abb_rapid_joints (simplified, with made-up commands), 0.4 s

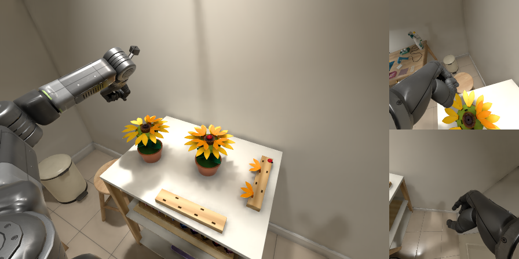R joints 52 65 -35 115 58 -85 60, 477 -334 1096, 7 20 -98, 94 -33 0, 17, tips 15 25 125, 15 69 126, 7 44 74, -10 41 66, -21 39 59. L joints 78 73 -67 84 45 -94 111, 486 606 1099, 34 4 -94, 15 -99 1, 0, tips 21 -44 80, 18 -47 124, 6 -44 74, -10 -40 67, -22 -39 60. Torso joints 362. Base. Head 30 39. Camera 67 36 1465, 67 39 -63, 50 -87 -1
T_ROB_R: MoveAbsJ [52.0,65.1,-34.9,115.1,57.5,-84.9,60.0], v10, fine, tool0;
T_ROB_R: g_MoveTo 16.7;
T_ROB_R: Set_thumb [15.1,24.7,124.6];
T_ROB_R: Set_index [15.4,69.1,125.9];
T_ROB_R: Set_middle [6.6,43.7,73.8];
T_ROB_R: Set_ring [-9.6,40.6,66.0];
T_ROB_R: Set_little [-21.4,38.9,59.4];
T_ROB_L: MoveAbsJ [77.6,72.9,-67.4,84.1,44.8,-93.7,110.6], v10, fine, tool0;
T_ROB_L: g_MoveTo 0.0;
T_ROB_L: Set_thumb [20.7,-43.8,80.3];
T_ROB_L: Set_index [17.7,-47.4,124.5];
T_ROB_L: Set_middle [5.8,-43.5,74.4];
T_ROB_L: Set_ring [-9.7,-39.8,66.6];
T_ROB_L: Set_little [-22.0,-38.5,59.9];
Set_torso [362.3];
Set_base [0.0,0.0,0.0];
Set_head [29.7,39.1];

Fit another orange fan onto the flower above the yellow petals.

T_ROB_R: MoveAbsJ [51.9,65.3,-34.8,115.0,57.6,-84.6,59.9], v400, fine, tool0;
T_ROB_R: g_MoveTo 16.9;
T_ROB_R: Set_thumb [15.3,25.2,124.6];
T_ROB_R: Set_index [15.4,68.6,125.9];
T_ROB_R: Set_middle [6.5,43.7,73.9];
T_ROB_R: Set_ring [-9.6,40.6,65.5];
T_ROB_R: Set_little [-21.2,38.9,59.4];
T_ROB_L: MoveAbsJ [77.7,72.8,-67.4,84.3,44.8,-94.0,110.6], v400, fine, tool0;
T_ROB_L: Set_thumb [21.3,-43.6,80.6];
T_ROB_L: Set_index [17.6,-47.7,124.7];
T_ROB_L: Set_middle [5.8,-43.5,74.3];
T_ROB_L: Set_ring [-9.7,-39.8,66.5];
T_ROB_L: Set_little [-22.0,-38.5,59.8];
Set_base [8.6,91.3,4.8];
